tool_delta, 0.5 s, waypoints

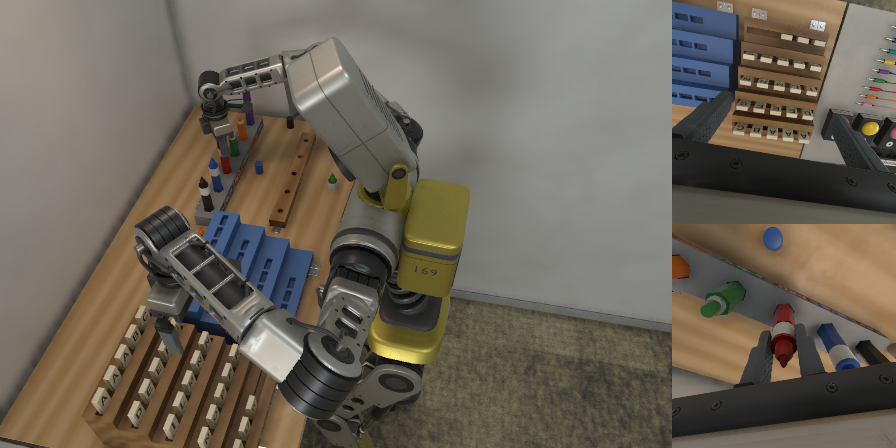R -316 1041 1218, 0 100 0, 44 0 -90, 25. L -237 798 513, 0 100 0, -26 0 -97, 110. Base. Camera 1159, 0 74 67, 100 0 0

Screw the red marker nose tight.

R500500499500499476512 L500500500 B500500500
